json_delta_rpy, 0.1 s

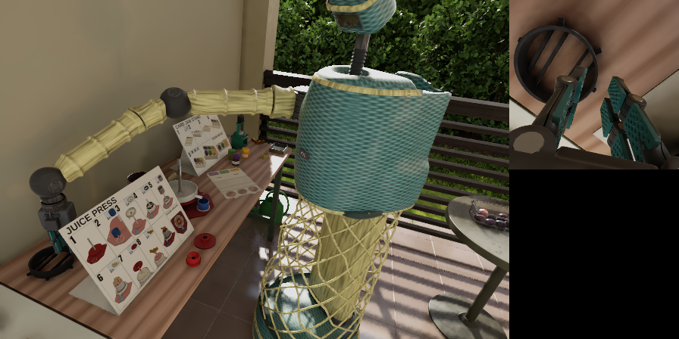R 985 -117 82, 0 1 -100, -96 27 1, 30. Base. Camera 783 761 774, -40 -79 -47, -90 42 8

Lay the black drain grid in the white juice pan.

{"arm": {"position": {"x": 0.4, "y": 0.3, "z": -12.7}, "rotation": {"roll": 0.1, "pitch": -0.2, "yaw": -0.3}}}
